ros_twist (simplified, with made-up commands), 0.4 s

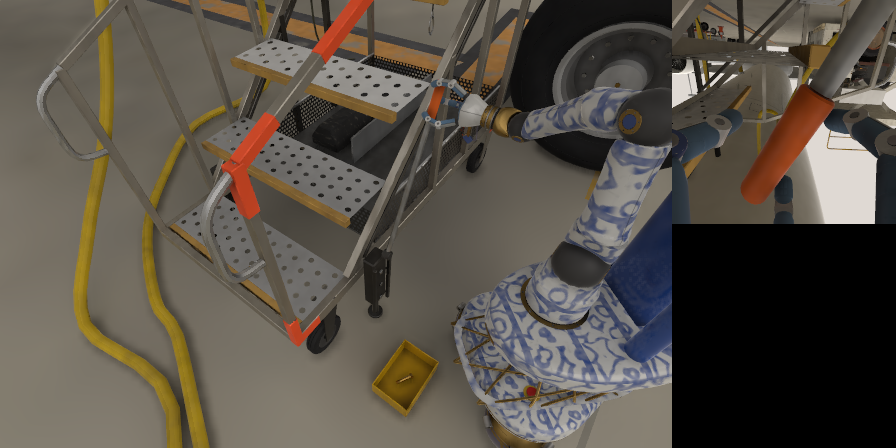R 271 -493 909, 71 -70 0, 63 64 45, 79, tips 0 -48 147, 41 23 147, -41 23 147. Camera 592 448 1483, 0 -67 -74, -99 9 -8

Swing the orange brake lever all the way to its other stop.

twist: {linear: {x: -0.097, y: 0.101, z: 0.001}, angular: {x: 0.00, y: 0.00, z: 0.00}}
gripper: {position: 0.100}
thumb: {thumb_x: 0.000, thumb_y: -0.009, thumb_z: 0.000}
index: {index_x: 0.008, index_y: 0.004, index_z: 0.000}
middle: {middle_x: -0.008, middle_y: 0.004, middle_z: 0.000}
